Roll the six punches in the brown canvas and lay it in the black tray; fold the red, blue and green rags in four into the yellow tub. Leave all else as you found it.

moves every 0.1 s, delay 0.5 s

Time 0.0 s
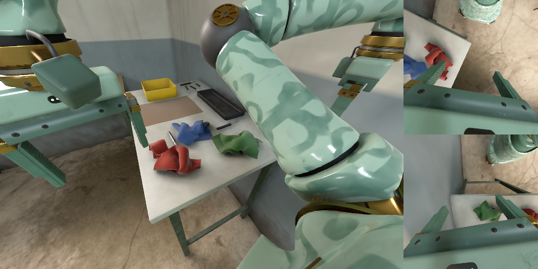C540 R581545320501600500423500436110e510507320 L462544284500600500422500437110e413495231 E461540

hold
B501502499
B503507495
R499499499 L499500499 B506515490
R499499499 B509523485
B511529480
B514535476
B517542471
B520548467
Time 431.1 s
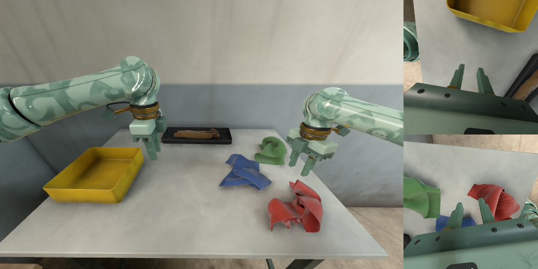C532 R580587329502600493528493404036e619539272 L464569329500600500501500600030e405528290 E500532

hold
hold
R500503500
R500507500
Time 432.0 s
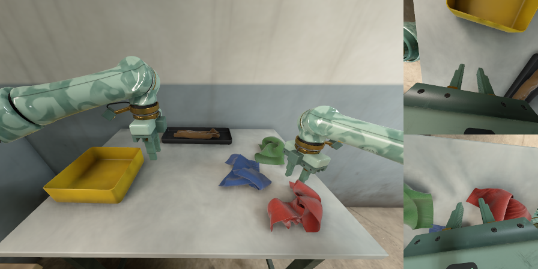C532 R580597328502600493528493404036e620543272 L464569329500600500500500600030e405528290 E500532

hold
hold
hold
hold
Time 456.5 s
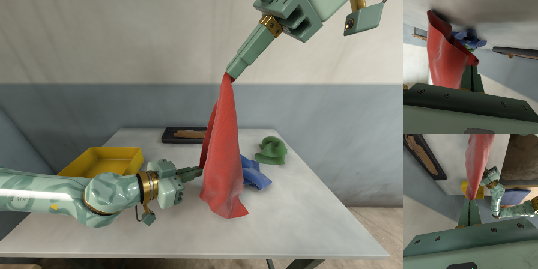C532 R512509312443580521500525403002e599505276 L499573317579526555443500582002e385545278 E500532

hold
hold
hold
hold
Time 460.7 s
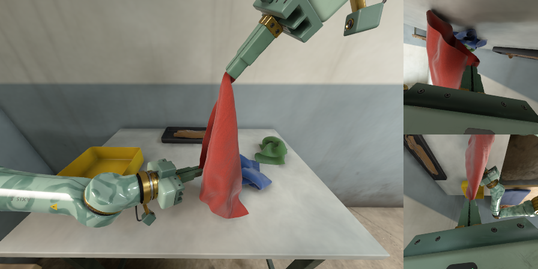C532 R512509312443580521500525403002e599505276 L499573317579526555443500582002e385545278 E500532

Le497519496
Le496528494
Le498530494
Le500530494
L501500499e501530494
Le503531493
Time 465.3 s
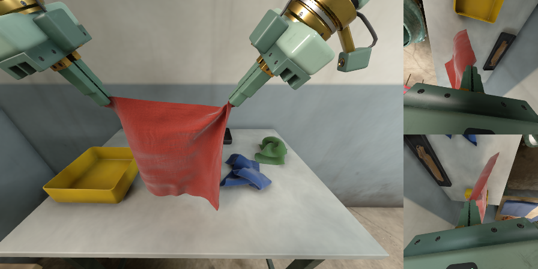C532 R514521312450581530500534406002e604509276 L454521312526591533500466594002e385509265 E500532

hold
hold
hold
hold
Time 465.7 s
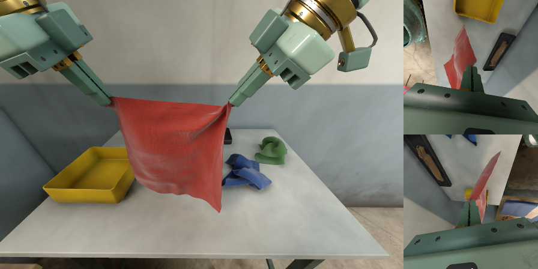C532 R514521312450581530500534406002e604509276 L455521312525591533501466594002e386509266 E500532

hold
hold
hold
hold
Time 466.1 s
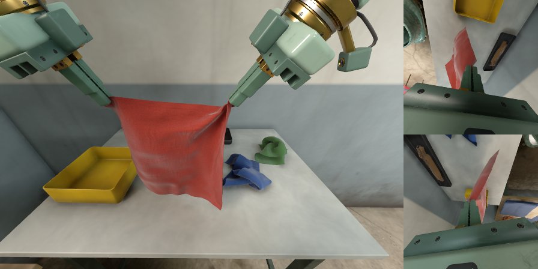C532 R514521312450581530500534406002e604509275 L455521312526591533500466594002e386509266 E500532

hold
hold
hold
hold
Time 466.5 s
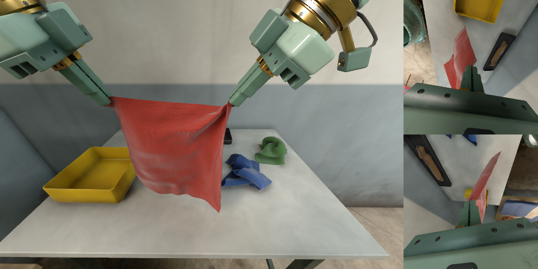C532 R514521312450581530500534406002e604509275 L455521312526591533500466594002e386509266 E500532

hold
hold
hold
B494500500
B480501499
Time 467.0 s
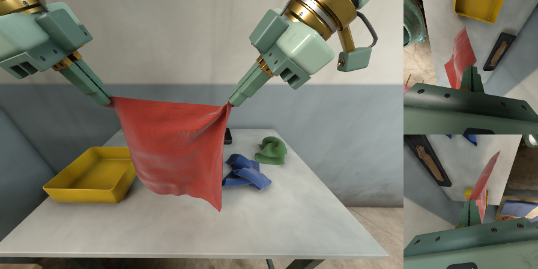C532 R514521312450581530500534406002e604509275 L455521312526591533500466594002e386509266 E500532

B466501499
B459501498
B460501498
B471501499
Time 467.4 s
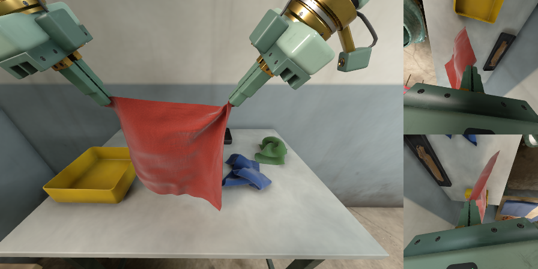C532 R514521312450581530500534406002e604509275 L455521312526591533500466594002e386509266 E500532

B487501500
hold
hold
hold
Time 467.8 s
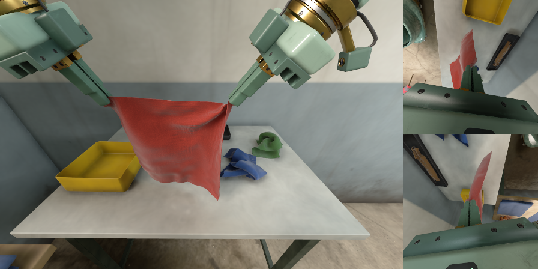C532 R514521312450581530500535406002e604509276 L455521312526591533501466594002e386509266 E500532

hold
hold
hold
hold
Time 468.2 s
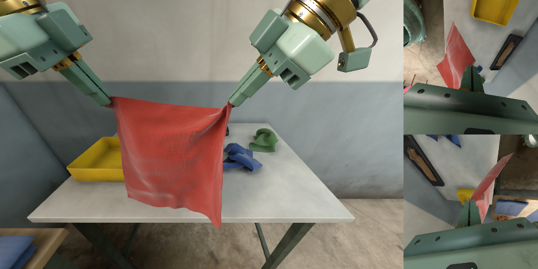C532 R514521312450581530500534406002e604509275 L455521312526591533500466594002e386509265 E500532

hold
hold
hold
hold
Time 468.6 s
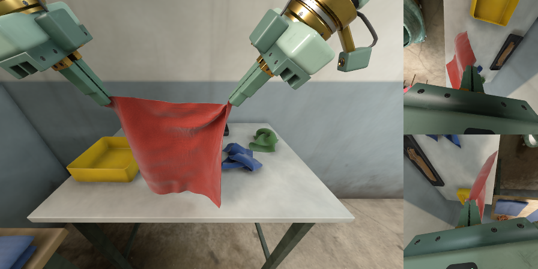C532 R514521312450581530500534406002e604509276 L455521312526591533500466594002e386509266 E500532

hold
R500500499501498499500
R500500498503496498500 L500500498
R499500497505494497500 L499500497501500499500
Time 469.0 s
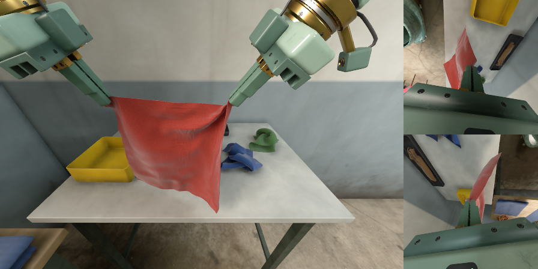C532 R514521312450581530500534406002e604509276 L455521312526591533500466594002e386509266 E500532

R499499496506491496500 L499500496
R499500495508488495500 L499500495501501499500
R499501496509487494500 L498500495501501499500
R499500495509487494500 L498500495501500499500
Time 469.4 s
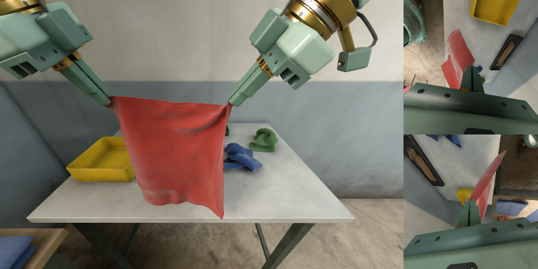C532 R514521312450582530501535406002e603509276 L455521312526591533500466594002e386509266 E500532

R498499495509487494500 L499500495501500498500
R499500495509486494500 L499500495501501498500
R498501495510486494500 L498500495501501499500
R498501495510486494500 L498500495501501499500
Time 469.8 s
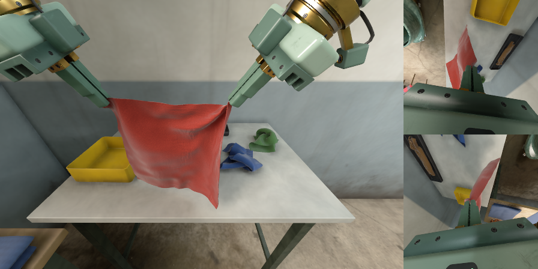C532 R514522310451582531515543411002e603510276 L454521310527590534500465594002e384510265 E500532

R499500495509486494500 L499500495
R499500495509486493500 L499500495501500499500
R499500495509487494500 L499500495501500498500
R498500495509487494500 L499500495
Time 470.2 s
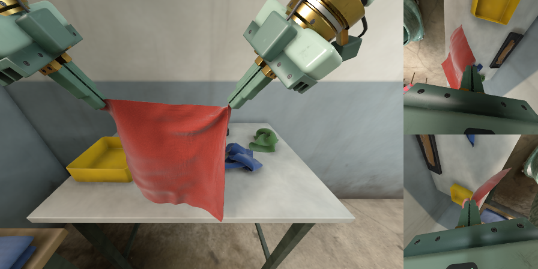C532 R514522309452582532536552422002e602511278 L454522309529589535500463593002e382511263 E500532

R498500495509486494500 L499501495501501499500
R499500495509486494500 L499501495
R499500495509487494500 L498500495501500499500
R499500494509487493500 L499500494
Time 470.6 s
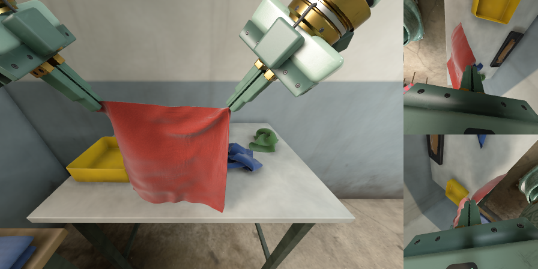C532 R513522307453581534556557440002e602512279 L453522307531588536500462592002e380513262 E500532

R499501494509486493500 L499501494
R499501494508485493500 L499501495
R499501495508486493500 L499500495501501499500
R499501495508486493500 L499500495
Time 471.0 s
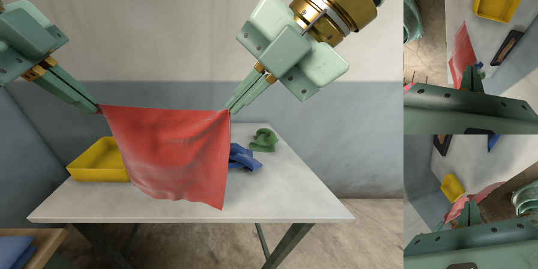C532 R512522305453581535571558461002e601514280 L452523305532587537500461592002e379514260 E500532

R499501494508486493500 L499501494
R499501494508486493500 L499501494
R499501494508486493500 L499500495
R499501494508486493500 L499500495
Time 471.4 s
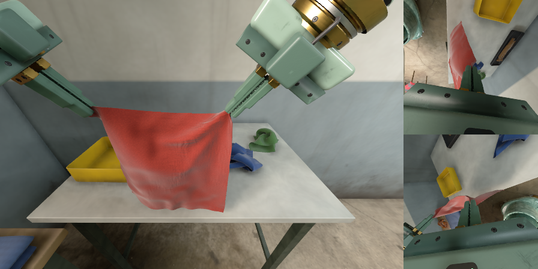C532 R512523303453581536583554485002e600515282 L452523303533587538500460592002e377515259 E500532

R499501494508487493500 L500501494
R500501495508487493500 L500501494
R499501494508486493500 L499501495
R499501494507485493500 L499501495
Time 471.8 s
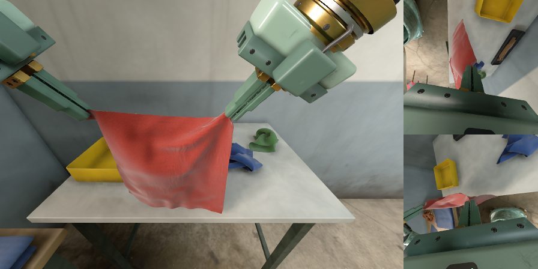C532 R511523301454581536588546509002e598516283 L451523301534586538500459591002e376516257 E500532

R499501494507486493500 L499501495
R499502495508486493500 L499501495
R499502495508486493500 L499501494
R500502495508486493500 L500501494
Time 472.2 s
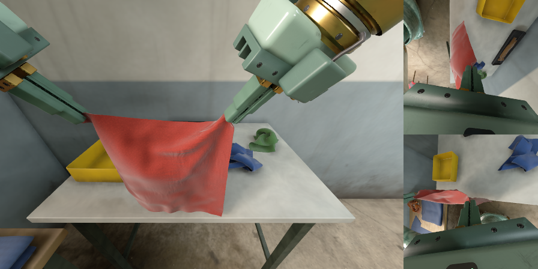C532 R511524298455582537588534532002e597517285 L451524299534586538500459591002e375516256 E500532

R500502495508485493500 L500502495
R500502495508486493500 L500502495
R500502495507486493500 L499502495
R500502496507486493500 L499502495
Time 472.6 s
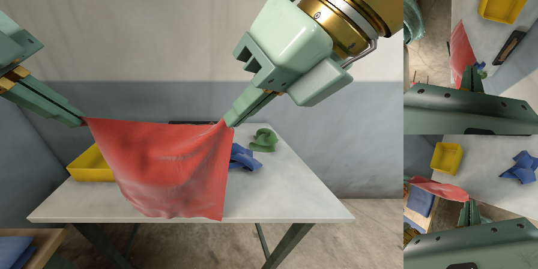C532 R511525296456582536582520554002e595518286 L451525297534586538500459591002e375516255 E500532

R500502496507486493500 L499502495
R500503496507486493500 L500502496
R500503495507486493500 L500502496
R500502496508486493500 L500503495
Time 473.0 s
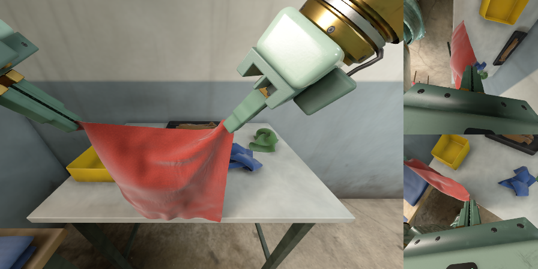C532 R510526294457582537570505571002e594520287 L450526295534586538500459591002e374517254 E500532

R500502496508486493500 L499503495
R500503496507485493500 L499503495
R500503495507486493500 L499502496
R500502496508486493500 L500502496
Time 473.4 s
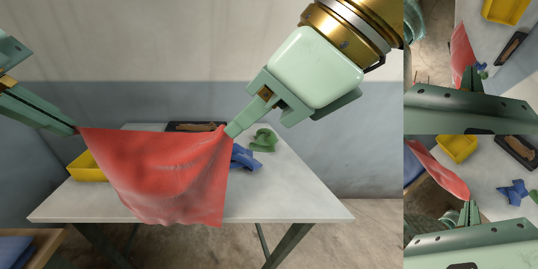C532 R510527293457583536553490584002e592522289 L450527293534586538500459591002e373518253 E500532

R500502496508486493500 L500502495
R500502496506487493500e500499500 L499502496
R500502496505489494500 L499502497
R500501497504492496500 L500502497
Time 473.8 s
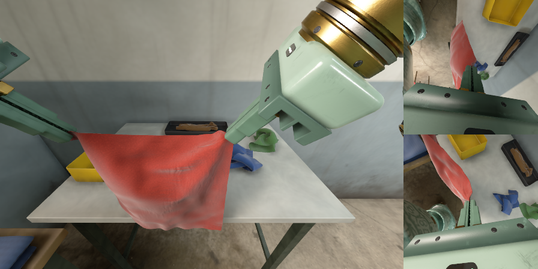C532 R511528291458583537532476592002e590524290 L450528291534586538500459591002e372519252 E500532

R500501498503495498500
L500500499
hold
hold
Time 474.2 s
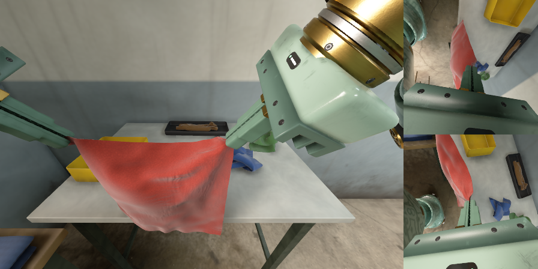C532 R510530290459583537509464593002e589524291 L450529290534586538500459591002e371519251 E500532

L500499499
hold
hold
hold
